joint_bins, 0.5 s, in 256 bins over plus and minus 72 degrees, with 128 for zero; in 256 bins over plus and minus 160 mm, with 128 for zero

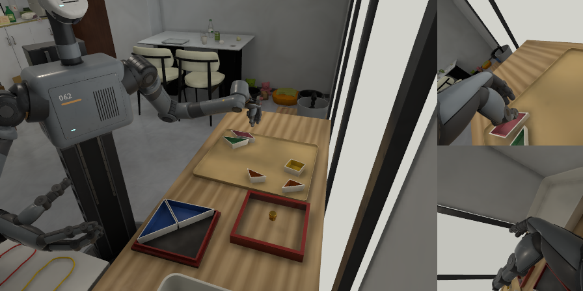R joints 8 35 11 101 -76 59 -125, 552 -195 373, 4 98 17, 92 3 -39, 96, tips 17 -13 122, 29 106 123, 6 107 125, -18 107 121. L joints -21 28 37 112 1 -96 72, 245 675 120, 5 1 -100, 25 -97 1, 18, tips 17 -30 123, 25 -64 124, 6 -64 124, -13 -40 67. Torso joints 669. Base. Camera 1044 -255 766, -64 56 -54, 67 74 -2

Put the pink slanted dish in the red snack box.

128 128 128 128 128 128 128 255 128 128 128 128 128 128 128 128 128 128 128 128 124 120 136 121 125 126 136 47 128 128 128 128 128 128 128 128 128 128 128 128 128 128 128 128
